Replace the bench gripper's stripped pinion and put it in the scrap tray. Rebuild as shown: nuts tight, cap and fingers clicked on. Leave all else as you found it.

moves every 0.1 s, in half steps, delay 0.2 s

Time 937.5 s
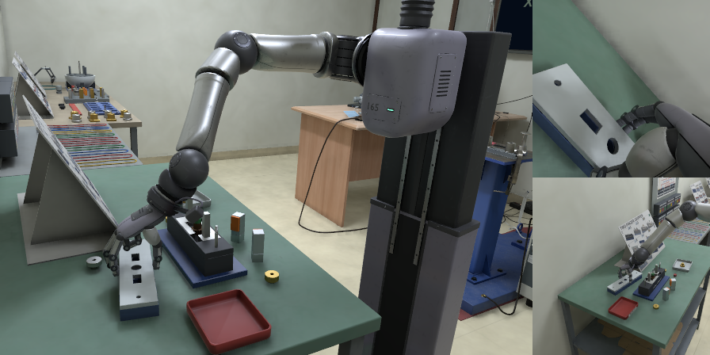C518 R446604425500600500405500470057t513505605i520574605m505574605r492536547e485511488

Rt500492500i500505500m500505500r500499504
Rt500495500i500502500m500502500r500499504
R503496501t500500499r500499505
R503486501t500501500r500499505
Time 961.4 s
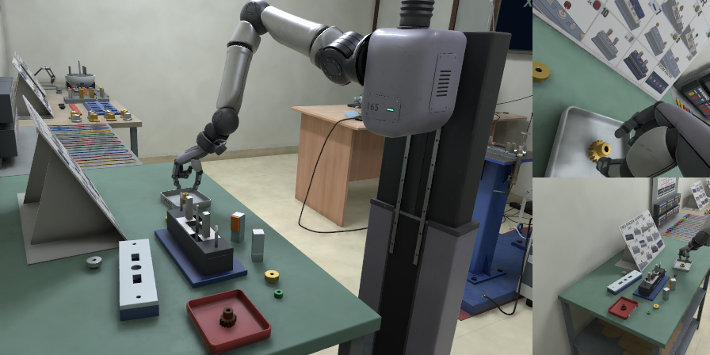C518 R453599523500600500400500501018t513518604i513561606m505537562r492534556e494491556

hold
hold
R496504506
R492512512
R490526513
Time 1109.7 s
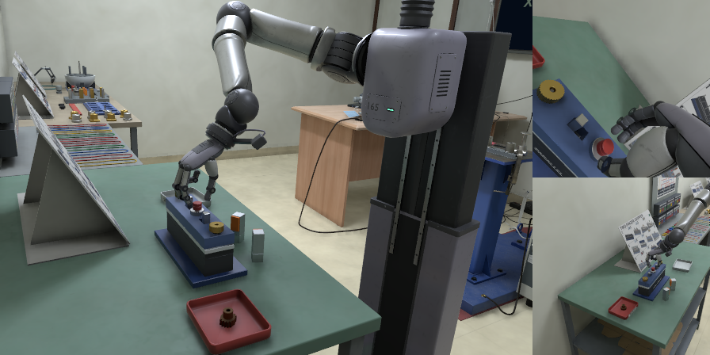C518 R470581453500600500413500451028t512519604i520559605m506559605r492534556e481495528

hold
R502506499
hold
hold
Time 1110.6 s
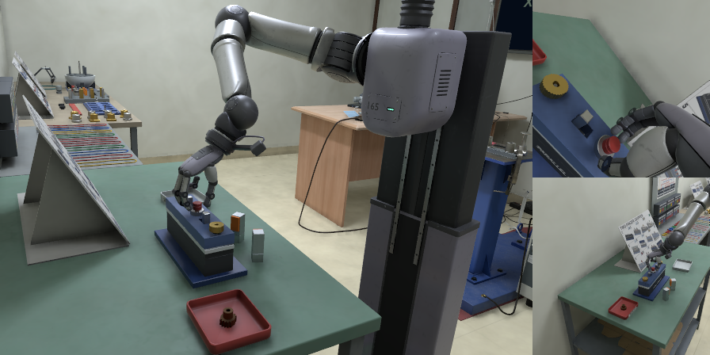C518 R470584453500600500413500451021t512523604i520556605m506556605r492534556e481497527

Rt500503500i500496500
Rt500503500i500496500m500495500
Rt500504500i500496500m500495500
Rt500502500i500501500m500495500
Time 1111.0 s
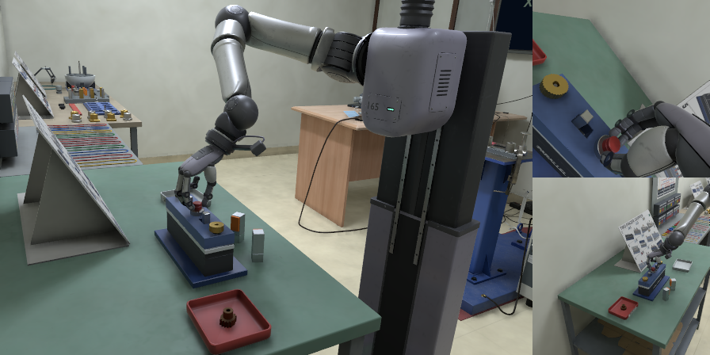C518 R470584453500600500413500451014t513526604i520553605m506552605r492534556e481497527

Rt500503499i499499499m500499499
Rt501508498i499496499m499497498r500500498
Rt501510497i499495499
R504496498t501507498i499496499r500500497
Rt501508497m500496498
R502492499r500500498
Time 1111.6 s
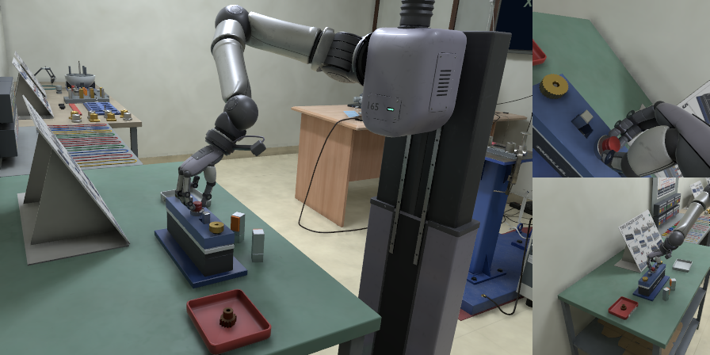C518 R470584453500600500413500451012t512527604i520552605m505550605r492534554e481497527

R502492499t501509498i500494499m500495498r500500498
Rt501511497m500494498r500500498
Rt501512496i499493498m500494497r500500498
Rt501513495m500494497r500500498
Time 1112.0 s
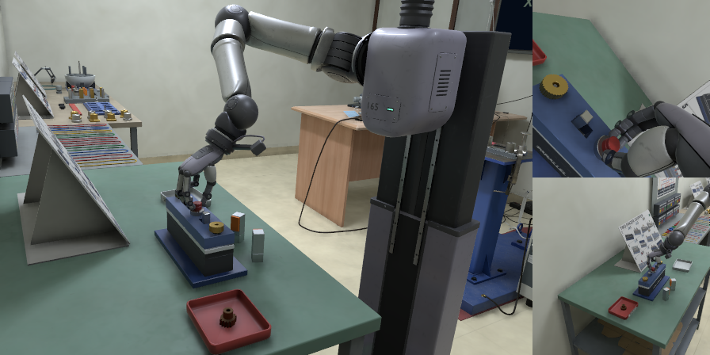C518 R470583453500600500413500451011t512527604i520552605m505550605r492534551e481496527

Rt502514495i498492497m500493497r500500498
Rr500501498
hold
Rt501511497i499494498m500495498
R504492498t500504499i500498499m500498499
Rt500499500i500501500m500501500r500499501
Rt500498500i500502500m500502500
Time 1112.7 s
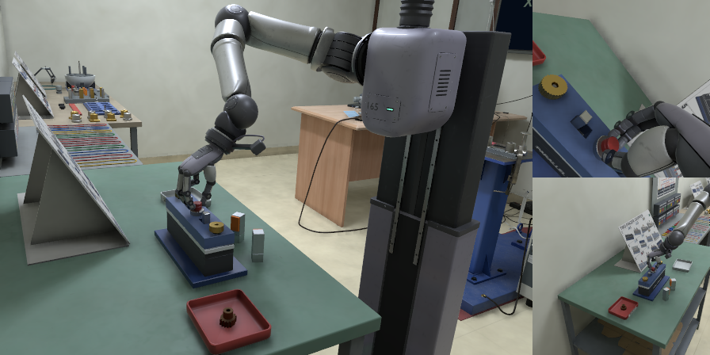C518 R469583453500600500413500451012t512527604i520552605m506550605r492535548e481496527

Rt500497500i500503500m500503500
Rt500496500i500505500m500504500
Rt500494500i500507500m500510499r500500503
Rm500508500r500500504
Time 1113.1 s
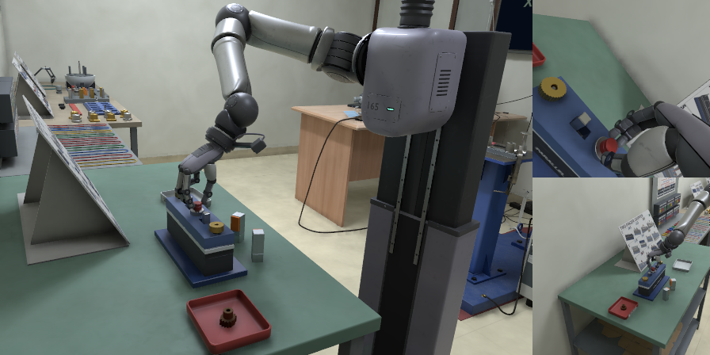C518 R470582453500600500413500451018t512523604i520555605m506553605r492534549e481496527

Rr500500505
R502496499t501497500i500502500m500502500r500500504
R504482498t501494500i500505500m500505500
R508468499500502500500
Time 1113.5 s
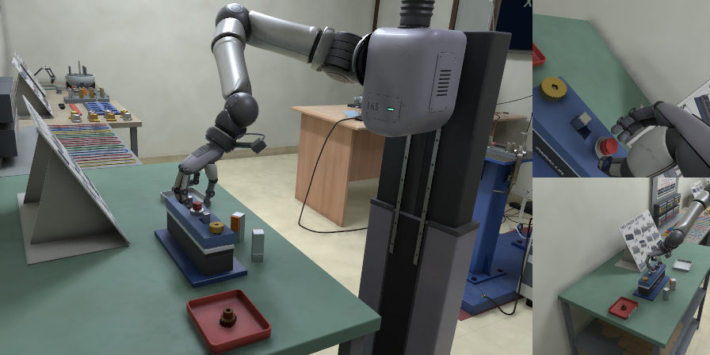C518 R470582453500600500413500451030t512519604i520561605m506561605r492533554e481496527

R525464498500508500500t500496500
R544470496500516500500
R572488491500526500500
R593506489500534500500
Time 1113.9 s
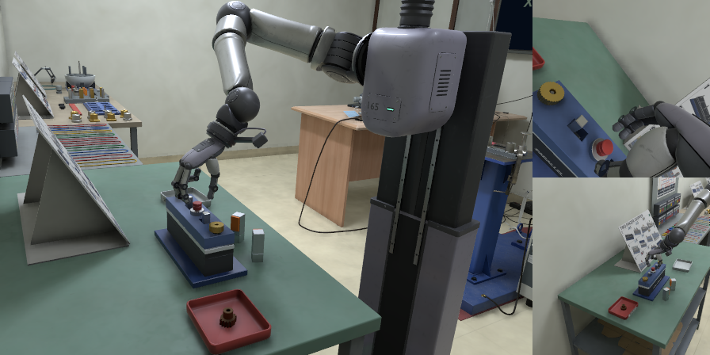C518 R471578453500600500412500452039t513514604i520565605m506565605r492534555e482494527

R609524486502540499500
R614536486502540499500
R604546488500538500500e498544388
R589550490500532500500
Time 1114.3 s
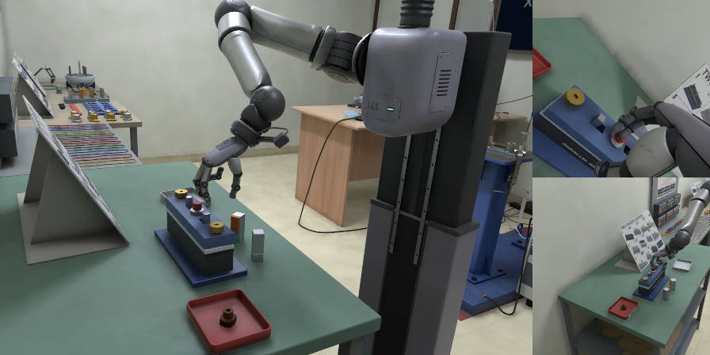C518 R487580451500600500404500472040t513513604i520565605m506566605r492534555e481494514

R567552493500524500500
R546546496500516500500
R525534498
hold
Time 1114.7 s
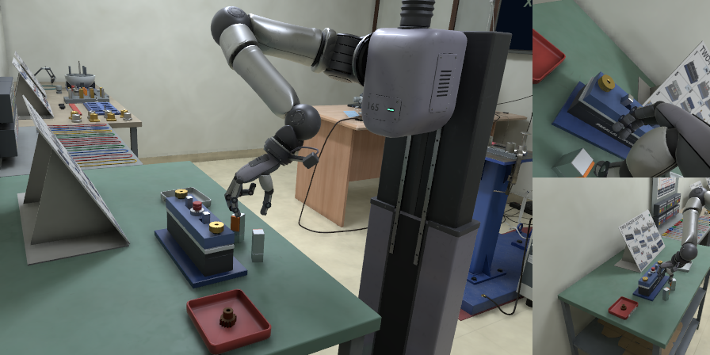C518 R498587450500600500401500486040t513513604i520565605m506566605r492534555e481502500

hold
hold
hold
R502520499500498500500
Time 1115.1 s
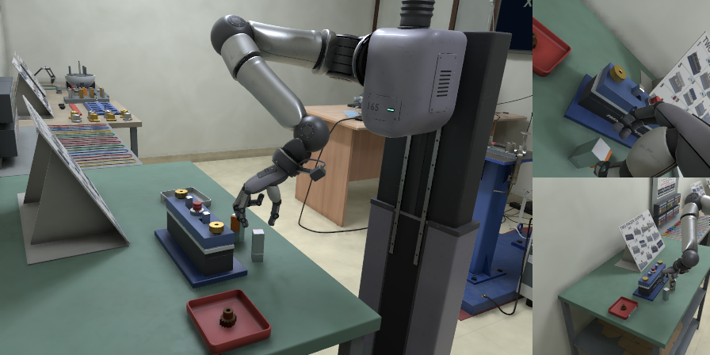C518 R500590450500600500401500488040t513513604i520565605m506566605r492534555e482504498

R502542499500496500500
R502556499
R502556499
R504540498
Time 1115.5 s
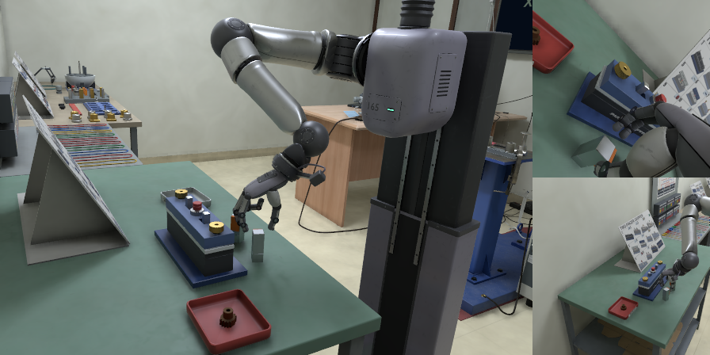C518 R500596450500600500401500487040t513513604i520565605m506566605r492534555e482507497

hold
R502508499
hold
hold
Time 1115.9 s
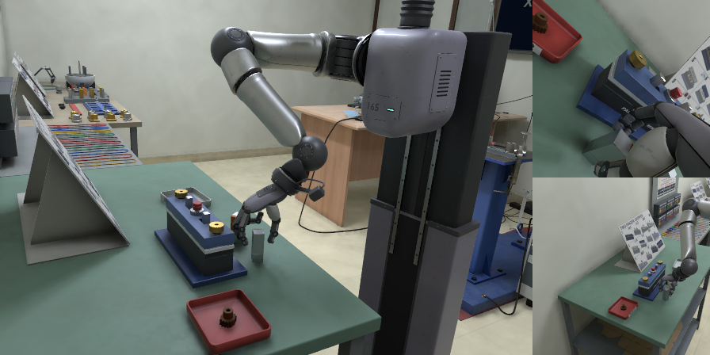C518 R501600450500600500401500486040t513513604i520565605m506566605r492534555e482510495

hold
Rt500506500i500495500m500495500
R502498499
Ri500495500m500495500
Rt500504500i500495500m500495500
Rt500504500i500495500m500495500
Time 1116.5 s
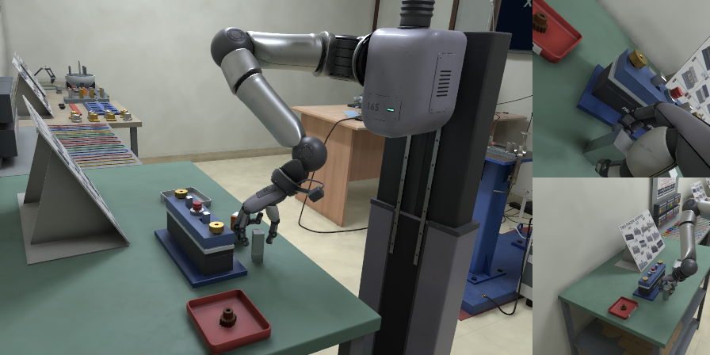C518 R501600450500600500401500486030t513519604i520561605m506561605r492534555e482510495

Rt500504500i500495500m500495500
Rt500504500i500495500m500495500
Rt500504500i500495500m500495500
Rt499500500i500499500m500499500
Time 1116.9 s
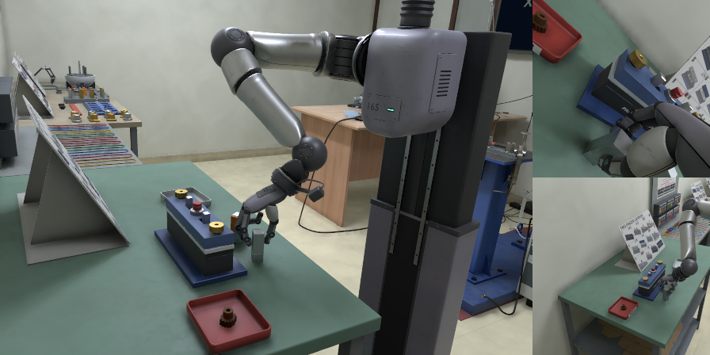C518 R501600450500600500401500486021t513522605i520555605m506555605r492534555e482510495

Rt500507498i499497499m499497498
Rt501514496i499494498m499495497r500500498
Rt502518494i499492497m499492496
R502488499i499492497r500500497
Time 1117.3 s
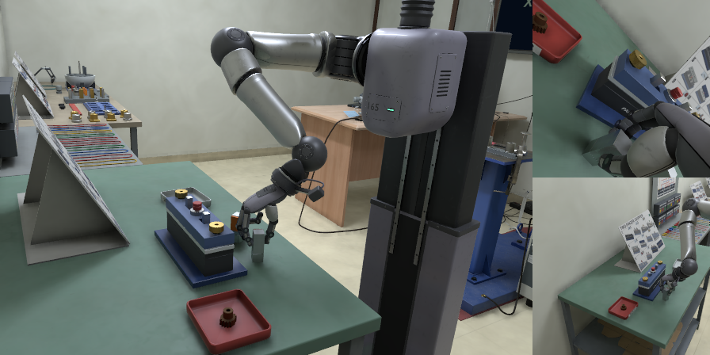C518 R501600450500600500401500486019t512523605i520554606m505554605r492534555e482510495

R502470499i498491497m500492497
R494442496500496500500r500500498e496466526
R482414494500492500500r500500498
R463392490500484500500
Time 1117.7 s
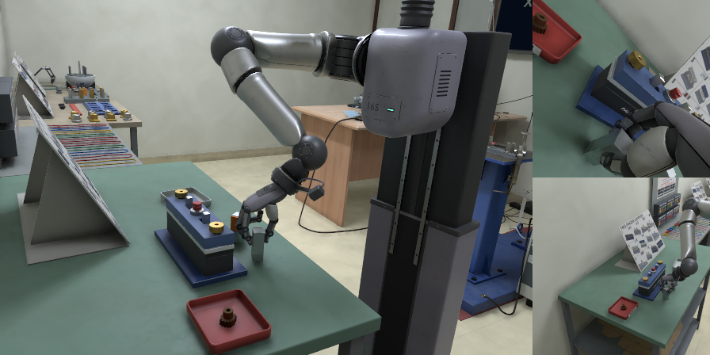C518 R500597450500600500401500486017t513524604i520554605m505554605r492534552e482508496

R444380485500474500500r500500498
R426382479500466500500
R413392474500462500500r500501498
R408414474500460500500e508458590
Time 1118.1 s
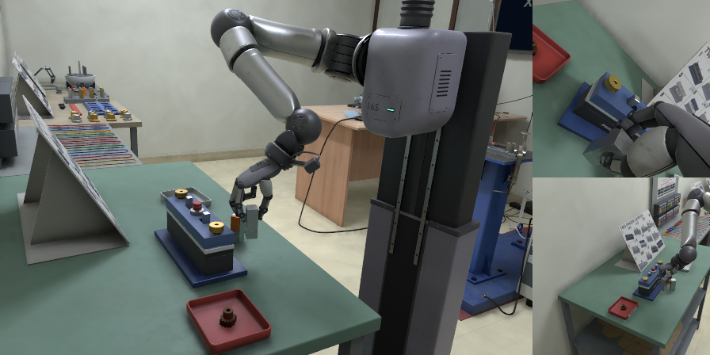C518 R493580448501600500403501475017t513524604i519554605m505554605r492534550e481495508

R411438475500462500500
R429468480499468503500
R451496486499478503500t501516495r500501499
R472512490
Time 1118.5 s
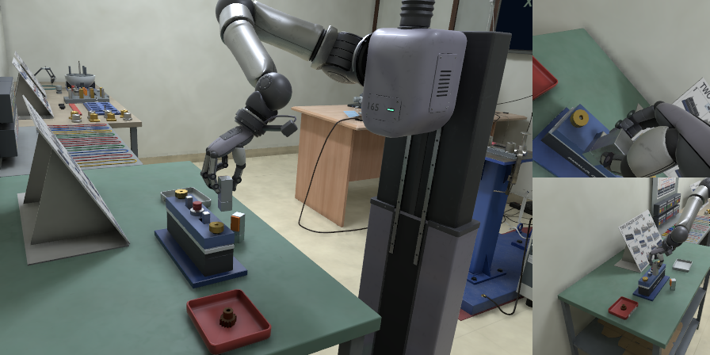C518 R480570444501600500409501458017t513524604i519554605m505554605r492535548e482490520

R487514495500494500500
hold
hold
hold
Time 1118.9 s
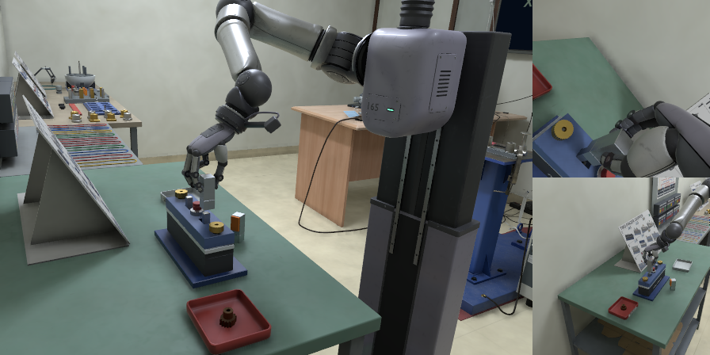C518 R475571443500600500413500451017t512524604i519554605m505554605r492535547e482491520

hold
R504498498
hold
hold
R504498498
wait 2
R504500498
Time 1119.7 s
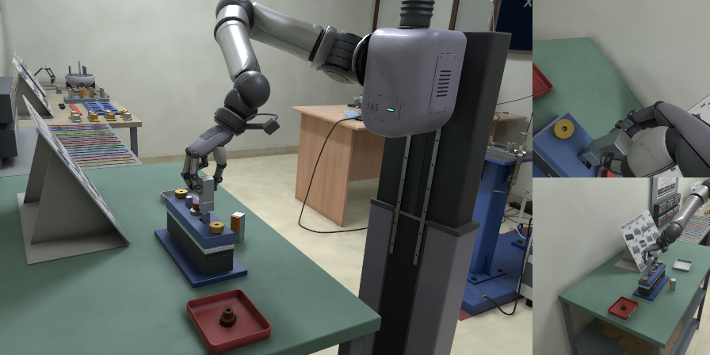C518 R475571443501600500413500451017t512524604i519554605m505554605r492536547e482491520

R504502498498500501500
R504504498
R504508498
R504510498
R504512498
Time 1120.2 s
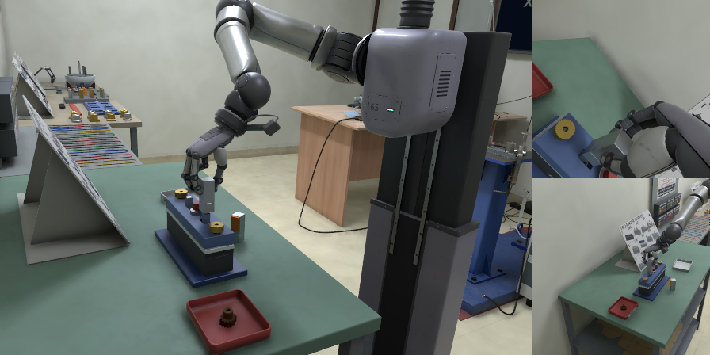C518 R475572443500600499413500451017t512524604i519554605m505554605r492536547e482491520

R502510499
hold
R502502499
hold
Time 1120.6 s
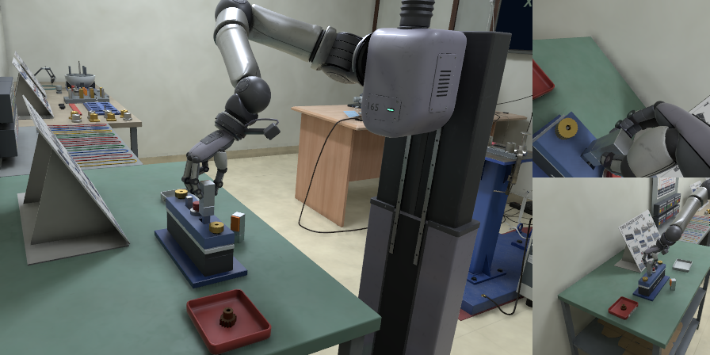C518 R475574443500600499413500451017t512524604i519554605m505554605r492536547e481492519

hold
R504502498t502525490i499487495m499488495
R504508498t504533485i498482494m499484493
R502514499t504533484i498482493m499483492r500501500
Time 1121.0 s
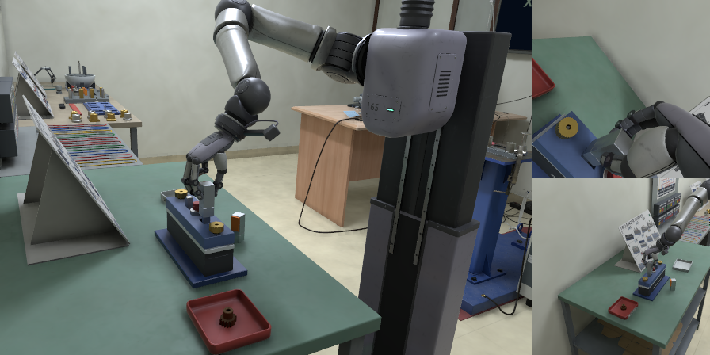C518 R475574443500600499413500451017t512524604i520553605m505554605r492536547e481492519

R502516499
R502518499t505533484
R504518498
R504518498
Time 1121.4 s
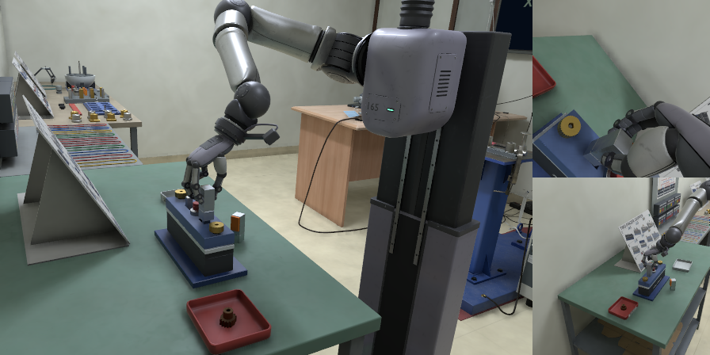C518 R475577443500600499413500451016t512525604i522552605m506554605r492536547e481493518

R504518498
R504522498
R502526499
R502526499
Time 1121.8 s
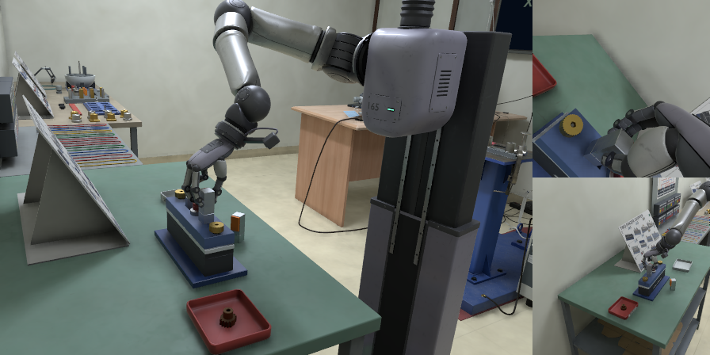C518 R475577443499600498413499451016t511525604i522552605m506553605r492536547e481494518

hold
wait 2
R504512500t505530487i496486495m499486494r500500499
R504502500t505527489i496488496m499487495
R504494500t504525490i497489496m499488495
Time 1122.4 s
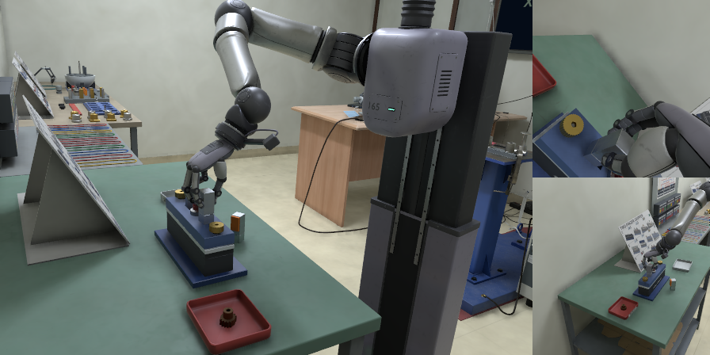C518 R475578443499600498413498451016t511524604i522552605m505553604r492536547e481494517

R503488501t504523491m499488495
R504488500t504522492i498489496m499489495e501498506
Rt504521493m500489496e499500509
R504490498t503521493i498490497
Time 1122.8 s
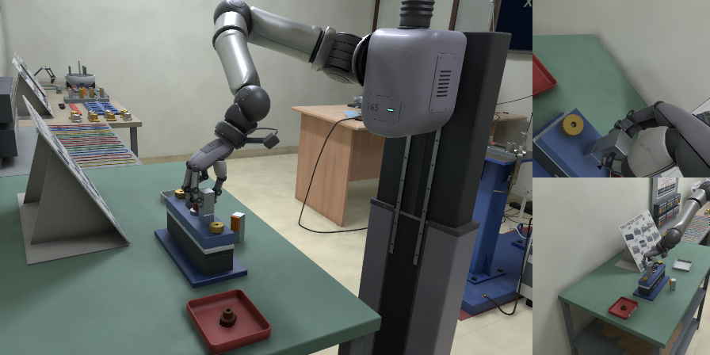C518 R475577443500600499413500451017t511524604i520553605m505554605r492536546e481494518

Rm500490496
Rt503520493
hold
Rt502515496i499492498m499492497
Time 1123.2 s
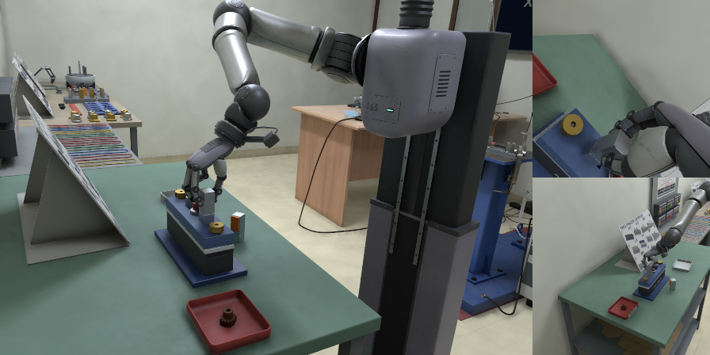C518 R475577443500600499413500451017t511524604i520553605m506554605r492536546e481494518

Rt501505499i500497499m500497499
Rt500499500i500501500m500501500
Rt500498500i500502500m500502500
R503494501t500497500i500504500m500503500
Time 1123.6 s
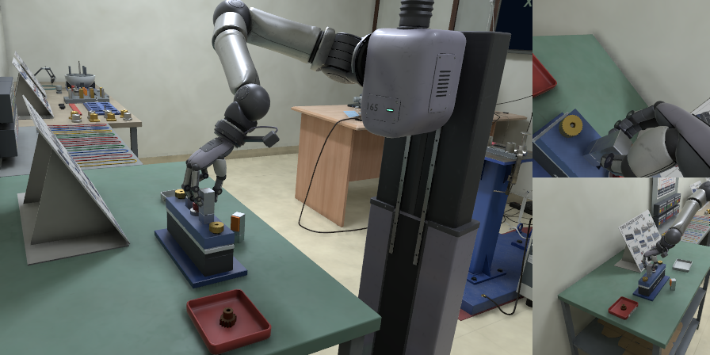C518 R475576442500600499413500451020t511522605i520554606m506555606r492536546e481494519

Rt500496500i500504500m500504500
Rt501491500i500510500m500510500r500499504
Rr500497505
Rr500498506
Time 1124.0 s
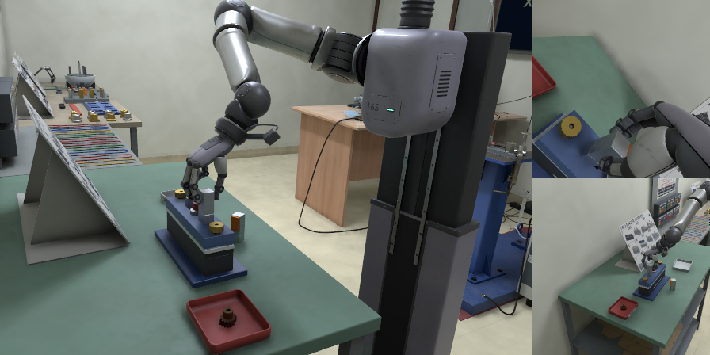C518 R475576443500600499413500451030t511518605i520559606m506560606r492536547e481494519

Rt501498500r500499505
Rr500500504
R502500499
hold
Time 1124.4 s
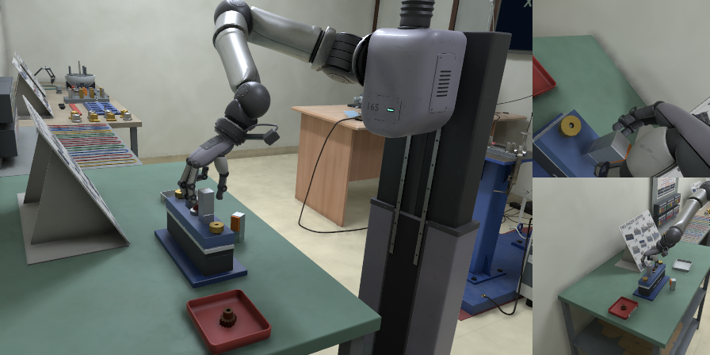C518 R475576443500600499413500451041t512513605i520565606m506566606r492534555e481494519

hold
R502476499
R503454501
R507438506501508502500
R512440517501518502500
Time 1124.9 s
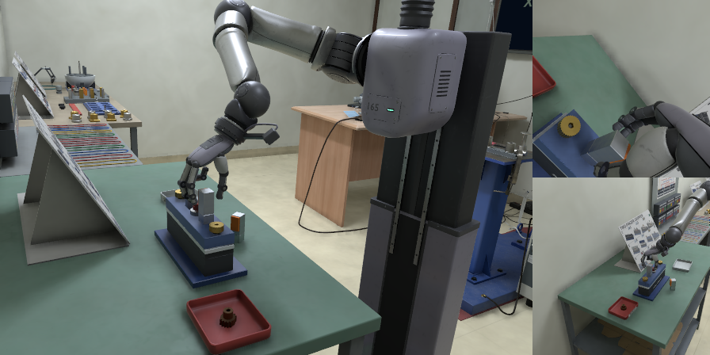C518 R475573443500600499413500451041t512513605i520565606m506566606r492534555e481492520

R525462537502540499500
R533488558502560499500
R542520578502580499500
R548544588500590500500e492522475
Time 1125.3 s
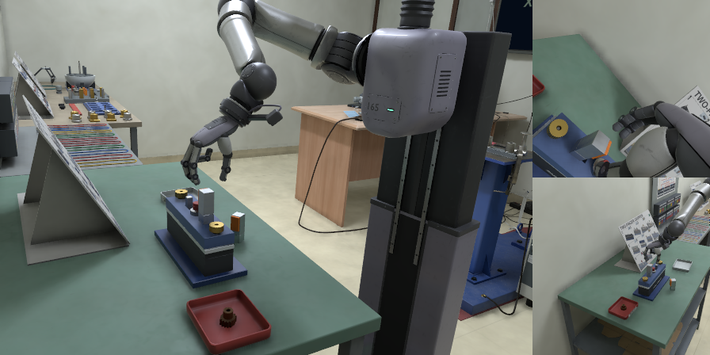C518 R478567448500600499406500466041t512513605i520565606m506566606r492534555e483488522

R550566592503596501500e484542463
R549580590503592501500e482554462
R542586578503580501500
R535586561501564502500
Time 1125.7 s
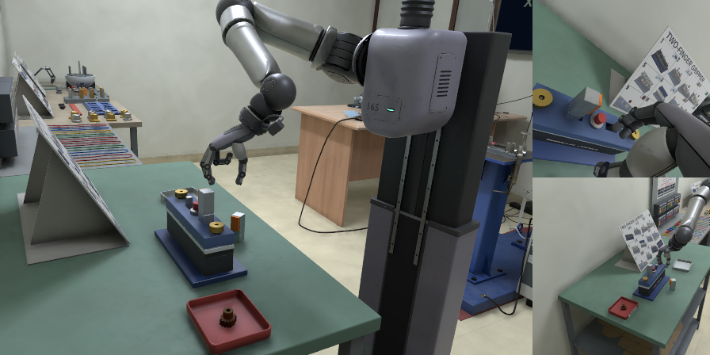C518 R485575462501600499401501515041t512513605i520565606m505566606r492534555e481493517

R525576544501544502500
R516564528500528500500
R510542513
hold
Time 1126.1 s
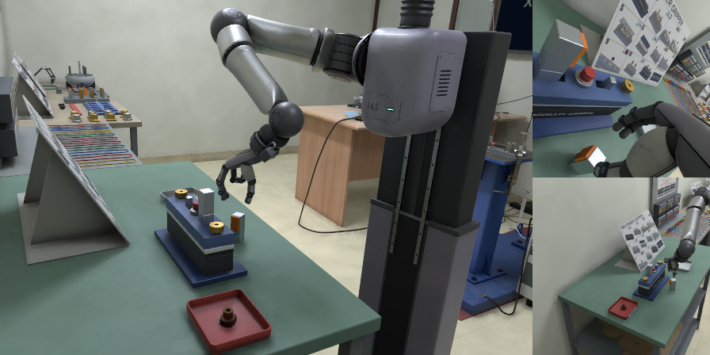C518 R489589470500600500410500544041t512513605i520565606m505566606r492534555e479501513

R503508501
hold
hold
hold
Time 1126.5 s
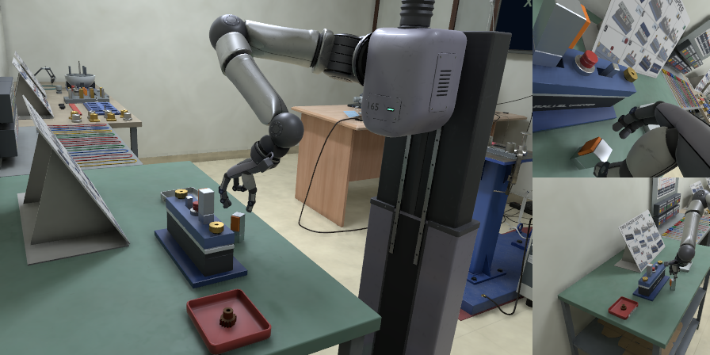C518 R489591471500600500411500545041t512513605i520565606m505566606r492534555e479503512

R502520499501502502500
R503542501
R503556501
R502556499
R502540499
